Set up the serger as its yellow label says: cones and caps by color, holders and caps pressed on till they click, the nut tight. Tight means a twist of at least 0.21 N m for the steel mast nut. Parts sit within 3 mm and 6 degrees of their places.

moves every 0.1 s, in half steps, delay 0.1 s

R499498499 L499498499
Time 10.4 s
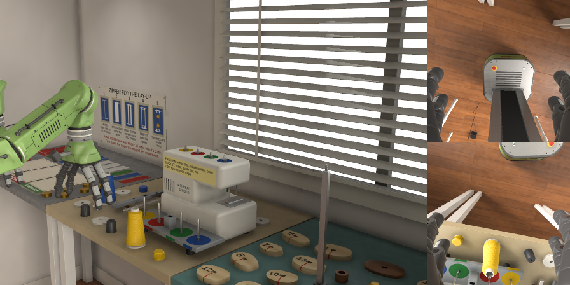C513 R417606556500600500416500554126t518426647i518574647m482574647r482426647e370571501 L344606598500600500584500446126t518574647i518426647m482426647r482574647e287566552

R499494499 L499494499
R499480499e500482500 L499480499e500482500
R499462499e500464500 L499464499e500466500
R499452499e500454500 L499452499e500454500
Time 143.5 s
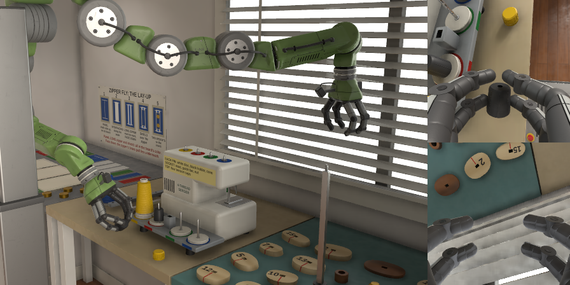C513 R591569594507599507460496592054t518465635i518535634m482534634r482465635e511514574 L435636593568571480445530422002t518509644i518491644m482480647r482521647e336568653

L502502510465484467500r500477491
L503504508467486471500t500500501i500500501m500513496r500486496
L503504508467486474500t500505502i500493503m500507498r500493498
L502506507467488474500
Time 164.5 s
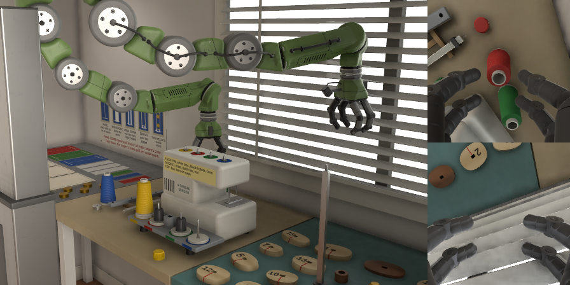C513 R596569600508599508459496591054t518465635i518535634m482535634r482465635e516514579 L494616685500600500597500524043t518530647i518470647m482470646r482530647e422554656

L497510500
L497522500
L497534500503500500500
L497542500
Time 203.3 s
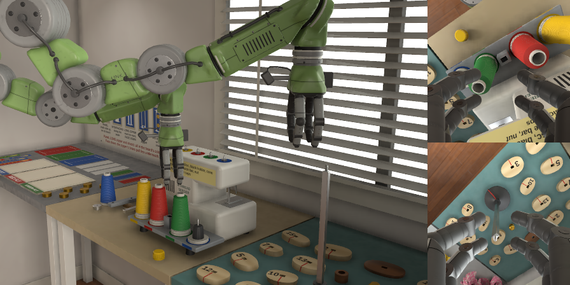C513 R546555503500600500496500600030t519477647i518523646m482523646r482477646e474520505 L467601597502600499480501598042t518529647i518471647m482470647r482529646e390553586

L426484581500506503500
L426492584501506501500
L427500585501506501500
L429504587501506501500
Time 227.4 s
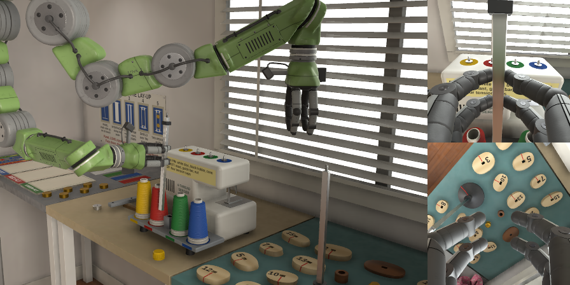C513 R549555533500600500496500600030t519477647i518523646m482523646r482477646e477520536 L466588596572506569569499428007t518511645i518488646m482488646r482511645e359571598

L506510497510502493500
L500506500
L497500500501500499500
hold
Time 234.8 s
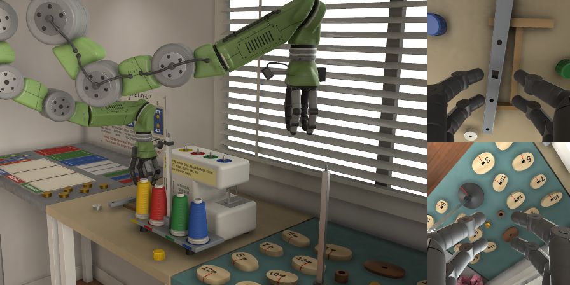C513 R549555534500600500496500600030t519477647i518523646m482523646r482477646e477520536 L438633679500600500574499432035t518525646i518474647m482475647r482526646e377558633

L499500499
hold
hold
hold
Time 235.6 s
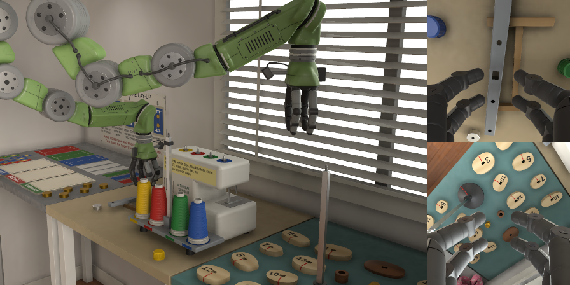C513 R549555534500600500496500600030t519477647i518523646m482523646r482477646e477520536 L438635679500600500570501429035t518525646i518474647m482475647r482526646e377558634

L492528506500510500500
L494538503500506500500
L496540502
L497534500
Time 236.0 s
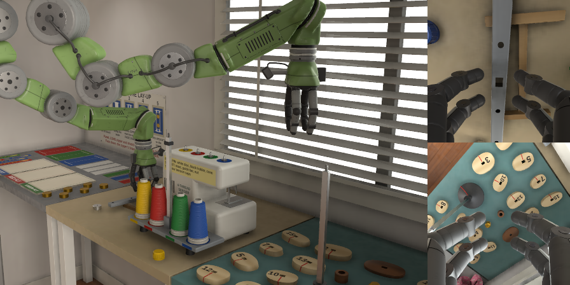C513 R549555534500600500496500600030t519477647i518523646m482523646r482477646e477520536 L437642680499600500566501425035t518525646i518474647m482475647r482526646e378559635

L497522500
L497512500
hold
hold
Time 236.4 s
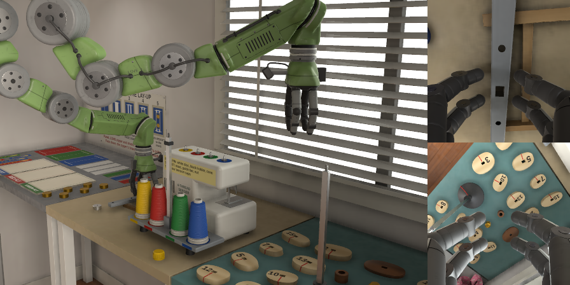C513 R549555534500600500496500600030t519477647i518523646m482523646r482477646e477520536 L437646680499600500566501425035t518525646i518474647m482475647r482526646e379560635

hold
L497500497500502497500t500495500i500506500m500506500r500495500
L497502497500504497500t500490500i500511500m500511500r500489500
L497504500t500491500i500509500m500508500r500491500
L499502501t500493498i500512496m500512496r500488496
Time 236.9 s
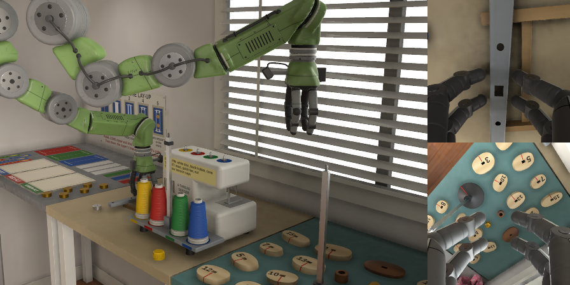C513 R549555534500600500496500600030t519477647i518523646m482523646r482477646e477520536 L437647680500600500565500424022t518519646i518481647m482481647r482520647e378561635

Lt500483492i500526487m500526487r500474488
Lt500473485i500539476m500539476r500462477
L497500500t500471484i500540475m500540475r500460475
Lt500472485i500539476m500539476
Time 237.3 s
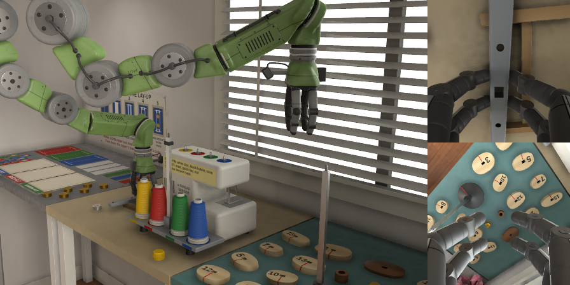C513 R549555534500600500496500600030t519477647i518523646m482523646r482477646e477520536 L437647680500600500565500424015t518516645i518484645m482485645r482516645e378561635

L497494500r500461476
L496490499
L497484500
L499476499
L498460496500498500500
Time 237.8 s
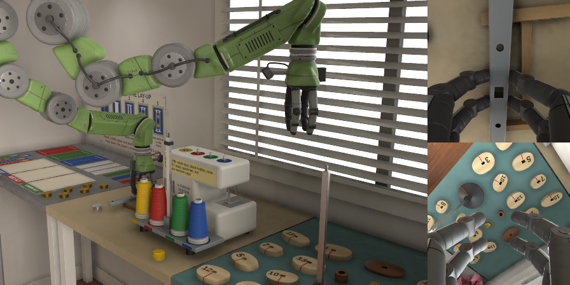C513 R549555534500600500496500600030t519477647i518523646m482523646r482477646e477520536 L437645680501600500565500424015t518516645i518484645m482485645r482516645e377560634

L500448489500496500500
L504432476499490499500
L508422460499482499500
L512414445499476499500
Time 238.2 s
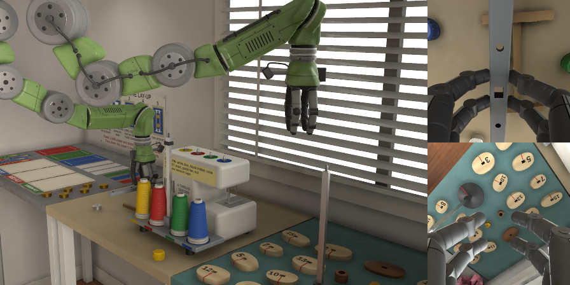C513 R549555534500600500496500600030t519477647i518523646m482523646r482477646e477520536 L438632676501600500569499428015t518516645i518484645m482485645r482516645e374559630

L514410433497472500500
L515410426496468499500
L517414422497466497500
L518416420496466499500
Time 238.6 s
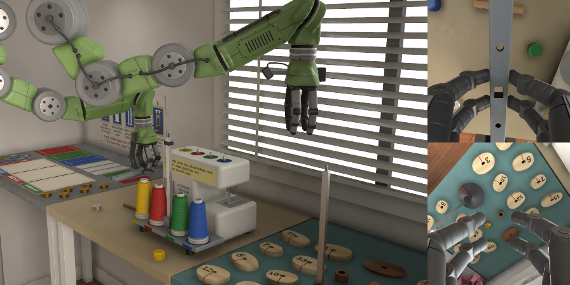C513 R549555534500600500496500600030t519477647i518523646m482523646r482477646e477520536 L442613662503600500583497445015t518516645i518484645m482485645r482516645e372556623

L519418419496466499500
L521418417494464497500
L519420416494464497500
L521422415496464499500
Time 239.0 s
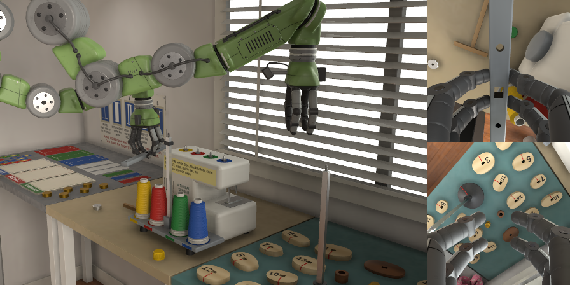C513 R549555534500600500496500600030t519477647i518523646m482523646r482477646e477520536 L446595644506600499595494469015t518516645i518484645m482485645r482516645e372551619

L522424413494462500500
L524426412494460500500
L525428410496460499500
L525432408494458500500
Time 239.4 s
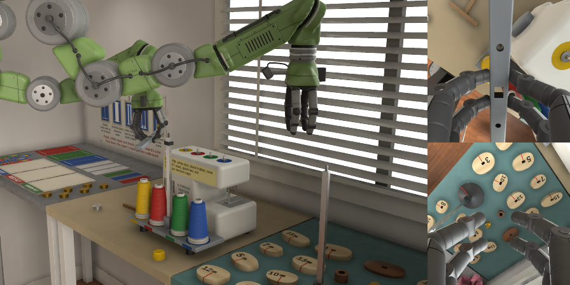C513 R549555534500600500496500600030t519477647i518523646m482523646r482477646e477520536 L452579625507600498600493497015t518516645i518484645m482485645r482516645e377544614

L526436406494456500500
L529446403496452502500
L529456403497450503500
L528470410497450506500
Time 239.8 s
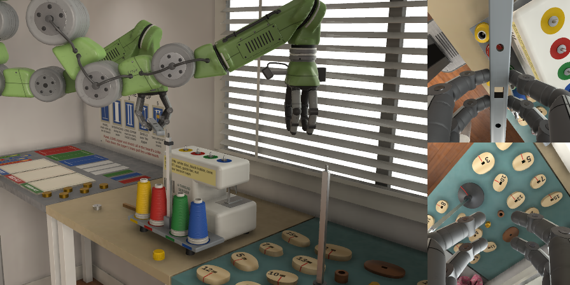C513 R549555534500600500496500600030t519477647i518523646m482523646r482477646e477520536 L459567604507600498595494532015t518516645i518484645m482485645r482516645e385536607

L524484420499454507500
L517498439500460506500
L510508457500466506500
L504510476499476504500
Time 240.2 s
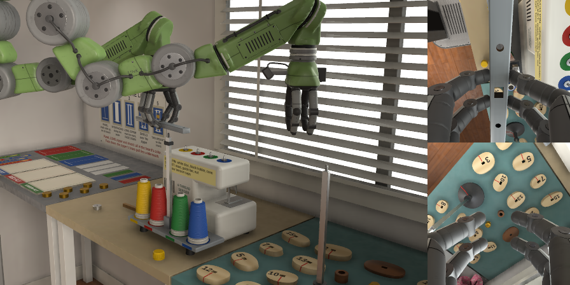C513 R549555533500600500496500600030t519477647i518523646m482523646r482477646e477520536 L464564588502600500579498561015t518516645i518484645m482485645r482516645e392531600

L501508487500486503500
L498504496
hold
hold
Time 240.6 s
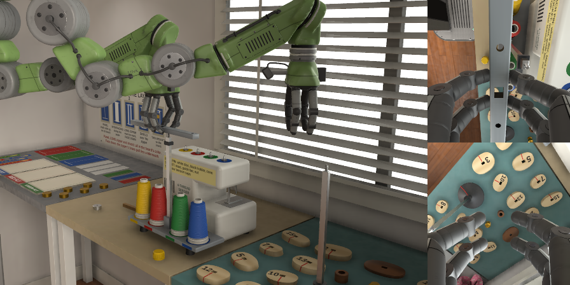C513 R549555534500600500495500600030t519477647i518523646m482523646r482477646e477520536 L465566586500600500573500568015t518516645i518484645m482485645r482516645e394532599

hold
hold
Le493482502
L494498500
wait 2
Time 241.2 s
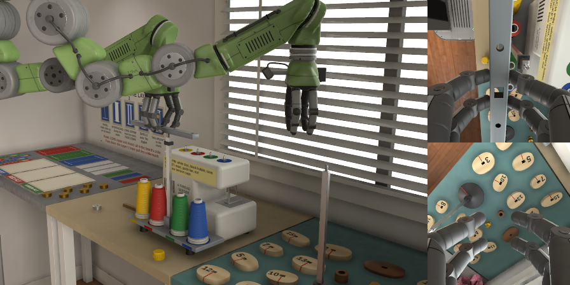C513 R549555534500600500496500600030t519477647i518523646m482523646r482477646e477520536 L465566586500600500573500568015t518516645i518484645m482485645r482516645e393532599

hold
L499498510
L502500521
L506502531500498500500
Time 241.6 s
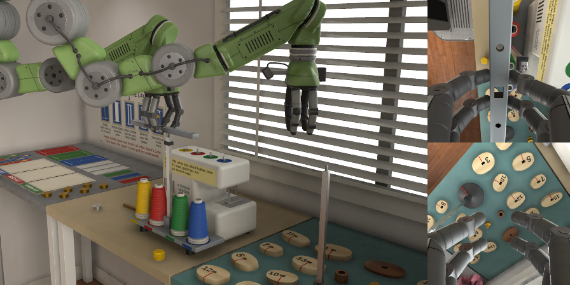C513 R549555534500600500496500600030t519477647i518523646m482523646r482477646e477520536 L465566588500600500573500568015t518516645i518484645m482485645r482516645e394532600

L509502537
L508504535
L505504530
L502504518
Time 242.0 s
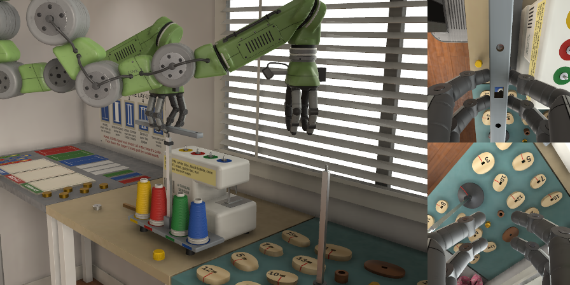C513 R549555534500600500495500600030t519477647i518523646m482523646r482477646e477520536 L468567595500600500573500568015t518516645i518484645m482485645r482516645e395532603

L499504510
L496506504
L496508502
L497510500
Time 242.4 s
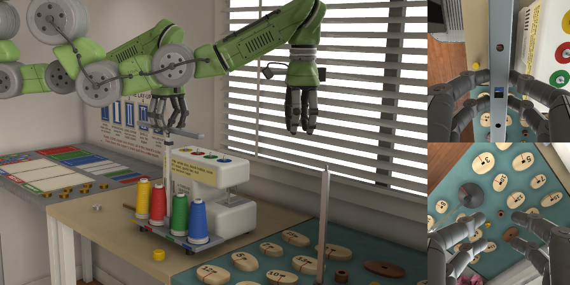C513 R549555534500600500496500600030t519477647i518523646m482523646r482477646e477520536 L468569596500600500573500568015t518516645i518484645m482485645r482516645e395534604

L497510500t500472484i500538477m500538477r500461475
L497508500
L496508499
hold
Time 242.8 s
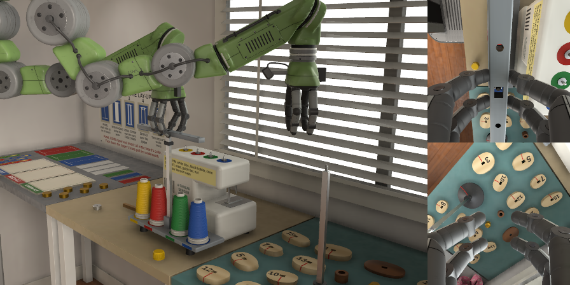C513 R549555534500600500496500600030t519477647i518523646m482523646r482477646e477520536 L468572596500600500573500568015t518515645i518484645m482484645r482516645e396536604

Le486460503
L496498502499500499500
hold
hold
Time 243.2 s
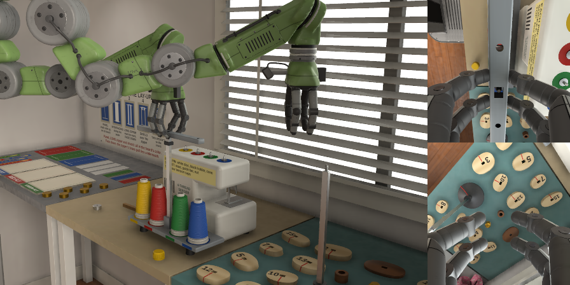C513 R549555534500600500496500600030t519477647i518523646m482523646r482477646e477520536 L468572596500600500573500568015t518515645i518484645m482484645r482516645e395536604

hold
L497498500
L499500499
hold
Le504490498
L496500499
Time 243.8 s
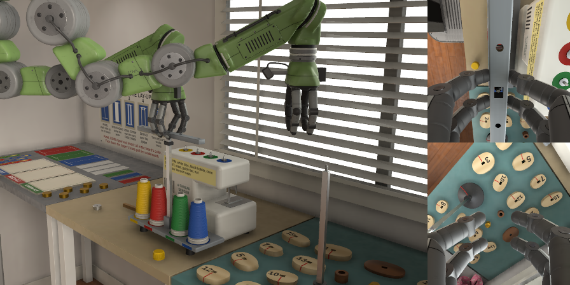C513 R549555534500600500496500600030t519477647i518523646m482523646r482477646e477520536 L468572596500600500573500568015t518515645i518484645m482484645r482516645e395536604

L496504499e503494497
L497506500e501494499
Re503502500 L497508500e501498499
L494510500
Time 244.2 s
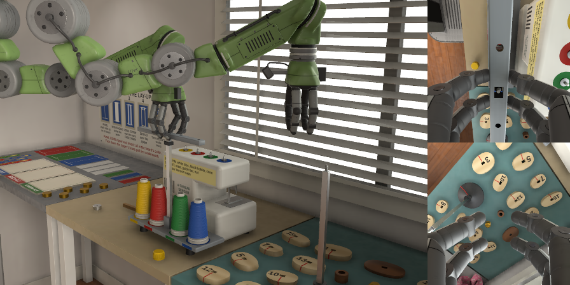C513 R549555534500600500496500600030t519477647i518523646m482523646r482477646e477520536 L468573596500600500573500568015t518515645i518484645m482484645r482516645e395535604

L494508500
L497508500
L497506500500498500500
L496504502500494500500
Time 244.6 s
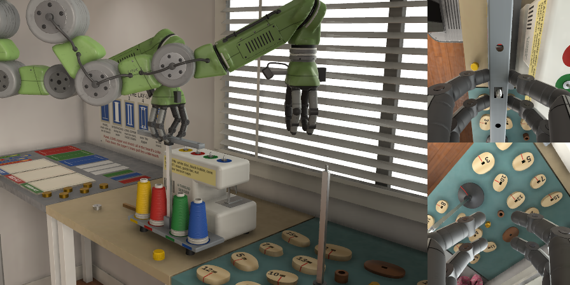C513 R549555534500600500496500600030t519477647i518523646m482523646r482477646e477520536 L468576596500600500573500569015t518515645i518484645m482484645r482516645e395537604

L494504500500490500500
L494504500500488500500
L497504500500490500500
L497504500500494500500
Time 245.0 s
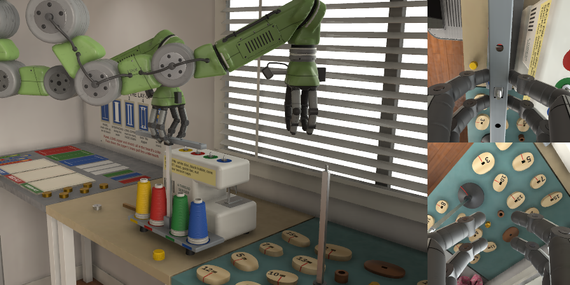C513 R549555534500600500496500600030t519477647i518523646m482523646r482477646e477520536 L468576596500600500568500574015t518515645i518484645m482484645r482515645e395537604

hold
hold
Lt500485494i500521491m500521491r500478490
L494502500t500501500i500501500m500501500r500499500
Li500499500m500499500r500501500
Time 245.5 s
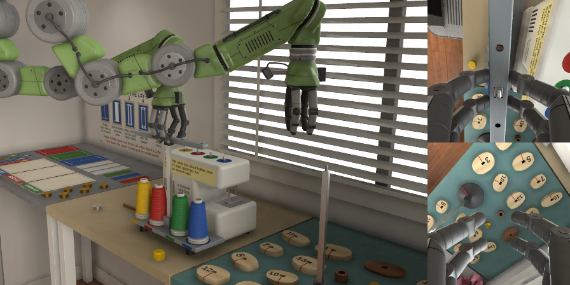C513 R549555534500600500496500600030t519477647i518523646m482523646r482477646e477520536 L468576596501600500566500575016t518516645i518483646m482483646r482516645e395537604

L496500502t500501500i500499500m500499500r500501500
Lt500501500i500499500m500499500r500501500
L497498500500498500500t500502500i500498500m500498500r500502500
L497490500t500508500i500492500m500492500r500508500
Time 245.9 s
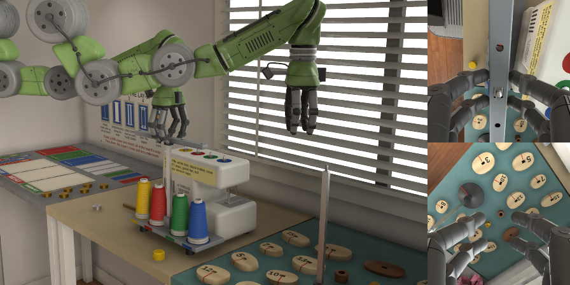C513 R549555534500600500496500600030t519477647i518523646m482523646r482477646e477520536 L468576596500600500566500575021t518519645i518481646m482481646r482518646e395537604

L494480500t500509500i500492500m500491500r500509500
L492470503t500506501m500493501r500507501
L486464509i500497501
L475468520500498500500
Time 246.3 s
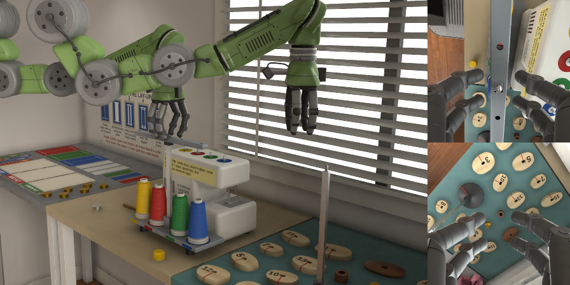C513 R549555534500600500496500600030t519477647i518523646m482523646r482477646e477520536 L467570597500600500566500575037t518526646i518474646m482473647r482527646e394533604

L462478531
L456494538499496501500t500501500
L454510536499496501500
L461528532500496500500
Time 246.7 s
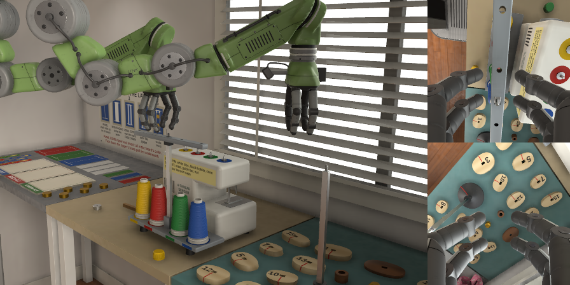C513 R549555534500600500496500600030t519477647i518523646m482523646r482477646e477520536 L459569604500600499564501577038t518527646i518473647m482472647r482527647e386533607

L471540525501496501500
L482542516501496501500
L490534507501496501500
L496520502
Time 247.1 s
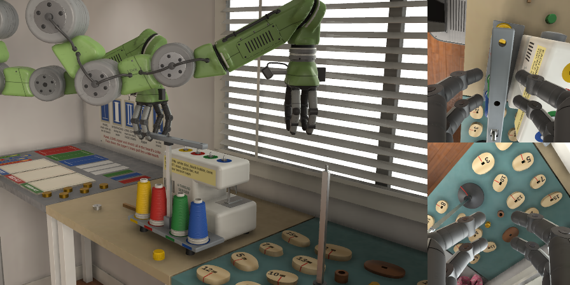C513 R549555534500600500496500600030t519477647i518523646m482523646r482477646e477520536 L455577608500600500562500579038t518527646i518473647m482472647r482527647e382540609

L500506497500498500500
hold
hold
hold
Lt500502501i500498500m500498500r500502500
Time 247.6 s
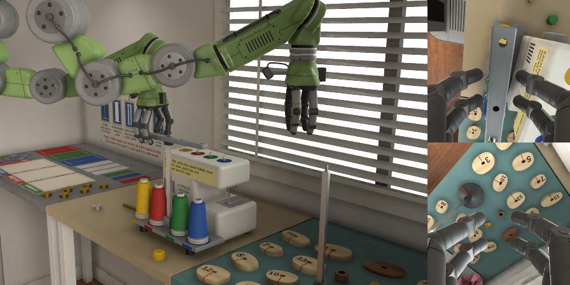C513 R549555534500600500496500600030t519477647i518523646m482523646r482477646e477520536 L456578608500600500561500579038t518527646i518473647m482472647r482527647e382541609

Lt500513504i500486503m500487503r500513503
Lt500527504i500470503m500470503r500530503
Lt500539500i500459500m500460500r500541500
Lt500531498i500465497m500465497r500535497
Lt501521496m500479496
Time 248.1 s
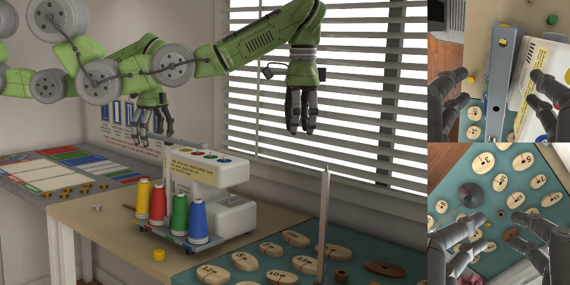C513 R549555534500600500496500600030t519477647i518523646m482523646r482477646e477520536 L456578608500600500561500579103t518560650i518440650m482440650r482560650e382541609

hold
hold
hold
hold
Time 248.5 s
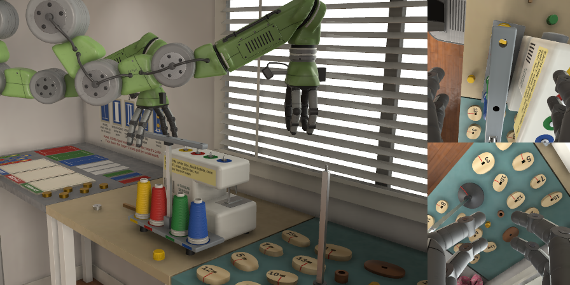C513 R549555534500600500496500600030t519477647i518523646m482523646r482477646e477520536 L456578608500600500561500579126t519574647i518426647m482426647r482573647e382541609

L489506509500498500500t500490500i500505500m500505500r500495500
L481514520500496500500t500487500i500511500m500511500r500489500e483504506
L470522532500494500500i500511500m500512500r500488500e469504509
L460528542500492497500t500492499i500510499m500511499r500489499e461514512
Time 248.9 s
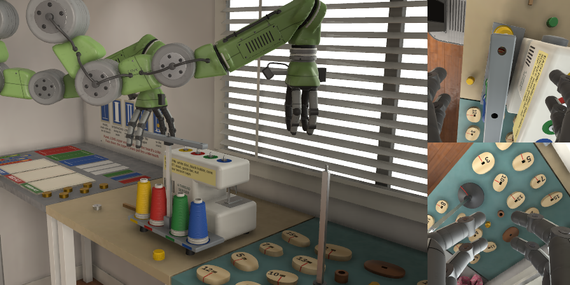C513 R549555534500600500496500600030t519477647i518523646m482523646r482477646e477520536 L453580610500600500559500581113t519563647i518434647m482434647r482566647e378541610

L446536551500490497500t500494500i500510500m500511500r500489500e449526512
L438540557499486499500t500495500i500511500m500511500r500489500
L431544558500484500500t500495500i500511500m500512500r500488500
L428546558500482500500t500494500i500511499m500512498r500488498
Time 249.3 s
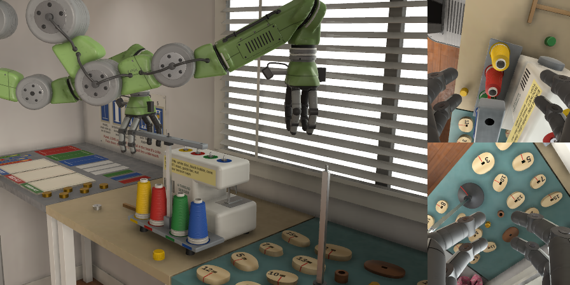C513 R549555534500600500495500600030t519477647i518523646m482523646r482477646e477520536 L442588622502600499552500586093t519556647i518446647m482447647r482552647e365548612

L429550557500482500500t500493500i500511496m500512494r500488493
L430552555501482501500t500492500i500512491m500512488r500488487
L433556552501482501500t500492498i500513485m500512486r500488486
L436562552501480501500t500491494i500511487m500511489r500489490
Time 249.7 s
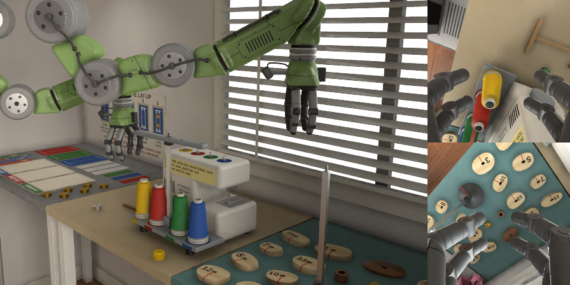C513 R549555534500600500496500600030t519477647i518523646m482523646r482477646e477520536 L427599634502600499540500592070t519547647i518461641m482464639r482536638e353555612

L439564552501480501500t500491491i500510492m500510494r500489495
L439566552501482501500t500490488i500510497m500510498r500491498
L440568551501480501500t500489490i500506500m500505500r500495500
L445570549501480501500t500491493i500505500m500504500r500496500
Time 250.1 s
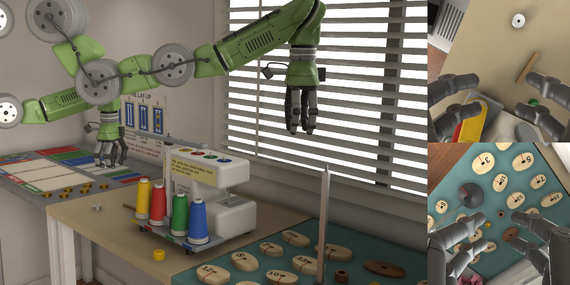C513 R549555534500600500496500600030t519477647i518523646m482523646r482477646e477520536 L414614646501600499526501597044t519535636i518474631m482476630r482524630e345561609

L449572545501482501500t500492496i500503500
L451572542501482501500t500493499
L458568535503482500500t500499499i500505499m500504499r500496499
L468560528503486500500t500496497i500513494m500513494r500488494
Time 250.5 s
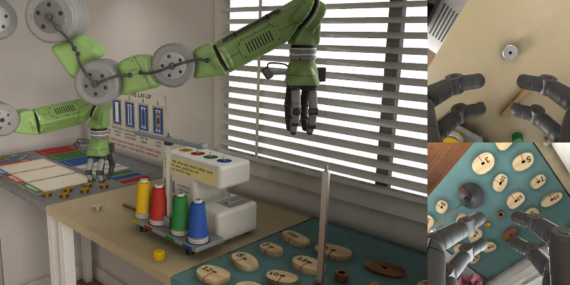C513 R549555534500600500496500600030t519477647i518523646m482523646r482477646e477520536 L403630655500600499512501599030t519524631i518478631m482478630r482521630e342566608

L476550519501490501500t500497500i500500501m500500501r500501500
L485540513501492501500t500492498i500507497m500507497r500493497
L489528509501494499500t500499502i500493503m500493503r500507503
L493516504501496499500
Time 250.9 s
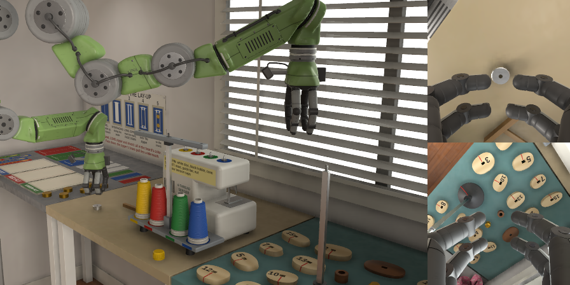C513 R549555534500600500496500600030t519477647i518523646m482523646r482477646e477520536 L399640659500600500504500600019t519519629i518485629m482484628r482516628e343568608

hold
hold
hold
L500512500
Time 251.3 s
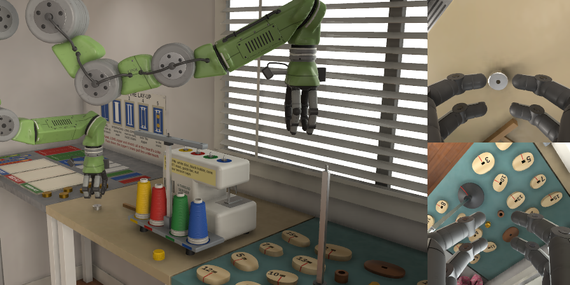C513 R549555534500600500496500600030t519477647i518523646m482523646r482477646e477520536 L399641660500600500503500600027t519521631i518479631m482479630r482521630e343568607

L500526500
L500536500
L500538500
L497530500
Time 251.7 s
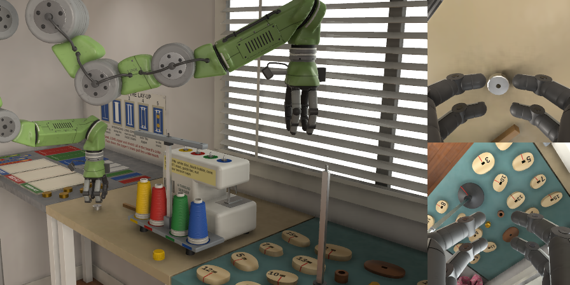C513 R549555534500600500496500600030t519477647i518523646m482523646r482477646e477520536 L399648660500600500503500600027t519522631i518479631m482479630r482521630e344570609

L497516500
L497508500
hold
hold
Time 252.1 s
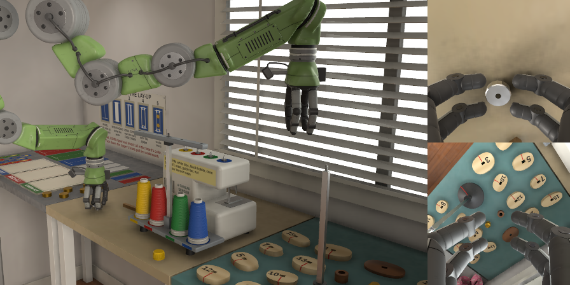C513 R549555534500600500496500600030t519477647i518523646m482523646r482477646e477520536 L399651660500600500503500600027t519522631i518479631m482479630r482521630e344570609

hold
hold
L497502500t500496500i500503500m500503500r500498500
Lt500493500i500505500m500505500r500495500
L497502500i500505500
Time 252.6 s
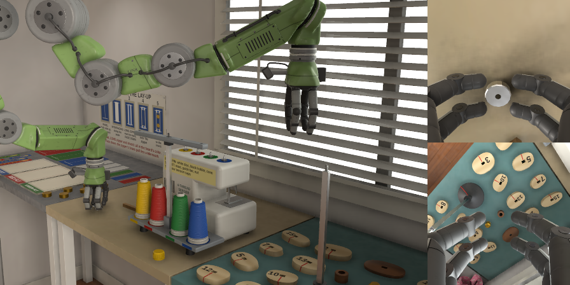C513 R549555534500600500496500600030t519477647i518523646m482523646r482477646e477520536 L399652660500600500503500600022t519518631i518481631m482481630r482520630e344571609

L497504500i500505500m500505500r500495500
Lt500498500i500505500m500505500r500495500
Lt500498500i500505500m500505500r500495500
Lt500497500i500505500m500505500r500495500
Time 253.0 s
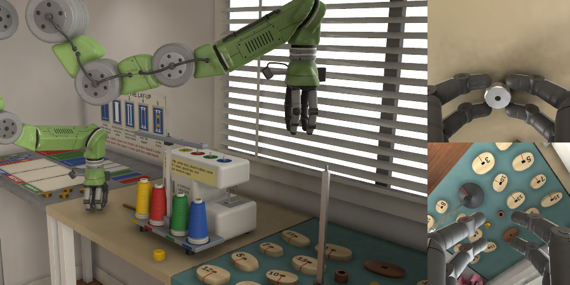C513 R549555534500600500496500600030t519477647i518523646m482523646r482477646e477520536 L399652660500600500503500600011t519514631i518486631m482486630r482514630e344571609

Lt500497500i500504500m500504500r500496500
Lt500496500r500500501
Lt500500498i500503498m500503498r500497498
L497496500t500498497i500506496m500506496r500493496
